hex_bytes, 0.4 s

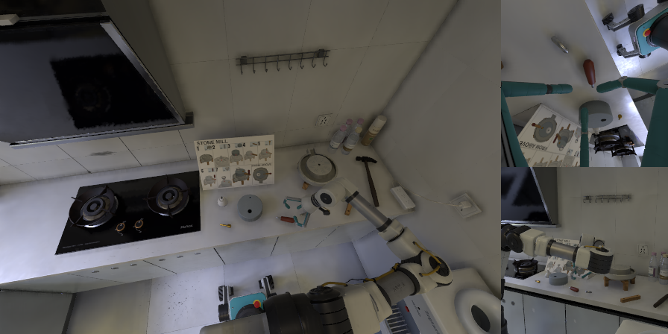R 199 947 376, -36 93 12, -78 -22 -58, 48, tips 0 -30 168, 26 15 167, -26 15 167. Base. Camera 1026, 0 82 57, 100 1 0

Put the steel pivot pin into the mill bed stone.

97C5079069E7A3C9F4B9A800800800800800800800800800800800800
